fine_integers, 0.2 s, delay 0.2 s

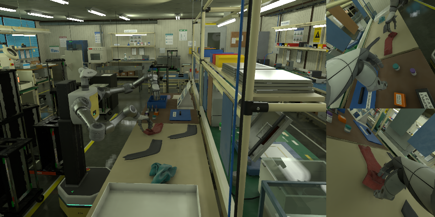R 594 -154 852, 15 10 -98, 81 56 17, 46, tips 13 20 134, 25 82 135, 6 82 135, -11 82 131. L 634 340 991, 0 0 -100, -37 93 0, 44, tips 14 -21 134, 25 -81 135, 6 -81 135, -11 -82 131. Base. Camera 847 -2064 1560, -5 96 -27, 100 5 -1
59412,-15381,85237,14082,27010,2338,4590,1348,1964,13423,2497,8166,13528,643,8182,13489,-1122,8196,13106,63423,33995,99063,5910,-30849,41,4417,1365,-2057,13401,2525,-8117,13529,618,-8072,13526,-1109,-8159,13149,0,0,0

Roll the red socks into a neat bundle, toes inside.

59848,-14849,82334,14110,27039,2440,3395,1483,2730,13424,2496,7540,13528,642,7645,13489,-1121,7571,13106,63416,33976,99081,5914,-30853,39,4458,1329,-2049,13403,2528,-8112,13531,606,-8089,13502,-1105,-8188,13179,-4,2,1
